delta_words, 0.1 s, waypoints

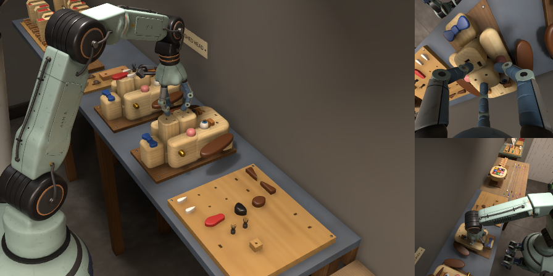R -91 800 1245, 4 100 -7, 49 4 87, 44, tips 0 -31 148, 26 15 148, -26 15 148. Base. Camera 957, 1 59 80, 100 -2 0

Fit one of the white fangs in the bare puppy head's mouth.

R right 0 ccw 1 open 98t500449498i545526499m455526499 B500500500
